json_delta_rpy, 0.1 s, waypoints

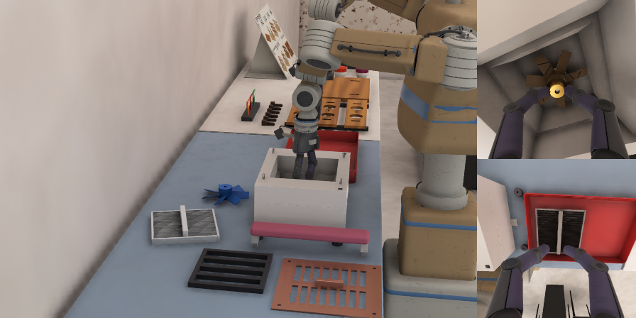R 335 -303 954, 0 0 -100, 0 -100 0, 22, tips 0 -20 146, 0 19 146. L 346 -3 855, 0 0 -100, -34 -94 0, 22, tips 0 21 144, 0 -18 144. Base. Camera 219 1773 1576, 16 -93 -35, -99 -17 0

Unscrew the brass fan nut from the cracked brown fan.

{"right": {"position": {"x": -0.2, "y": -0.1, "z": 0.1}, "rotation": {"roll": -0.1, "pitch": 0.3, "yaw": -0.8}, "thumb": {"thumb_x": 0.0, "thumb_y": -0.8, "thumb_z": 0.1}, "index": {"index_x": 0.0, "index_y": 0.2, "index_z": -0.1}}, "left": {"position": {"x": 0.0, "y": -0.3, "z": 0.0}, "rotation": {"roll": 0.1, "pitch": 0.1, "yaw": -50.5}, "grip": 0.03, "thumb": {"thumb_x": 0.0, "thumb_y": -27.3, "thumb_z": -13.7}, "index": {"index_x": 0.0, "index_y": 38.5, "index_z": -23.4}}, "base": {"forward": 0.4, "left": -0.4, "turn_left": 0.0}}
